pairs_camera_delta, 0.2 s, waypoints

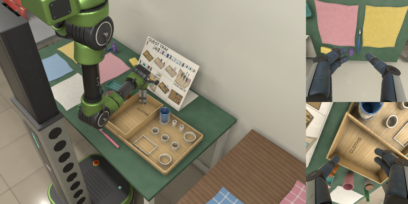R -50 -33 1640, 1 69 72, -9 72 -69, 84, tips 0 -51 145, 12 49 147, -12 50 147. L -381 -530 1936, 0 69 72, -66 -54 52, 40, tips 0 29 146, 12 -28 146, -12 -28 146. Base. Camera 1312, 0 -69 -72

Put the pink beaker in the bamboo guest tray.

R: position x=-53 y=-19 z=+16 rotation rx=+0.0 ry=-7.0 rz=-6.5 grip=+2 thumb thumb_x=+0 thumb_y=-1 thumb_z=+0 index index_x=+0 index_y=+2 index_z=+0 middle middle_x=+0 middle_y=+1 middle_z=+0 | L: position x=+0 y=+0 z=+0 rotation rx=+0.0 ry=+0.0 rz=+0.0 grip=-1 thumb thumb_x=+0 thumb_y=+0 thumb_z=+0 index index_x=+0 index_y=+1 index_z=+0 middle middle_x=+0 middle_y=+1 middle_z=+0 | base forward=+0 left=+0 turn_left=+0.0
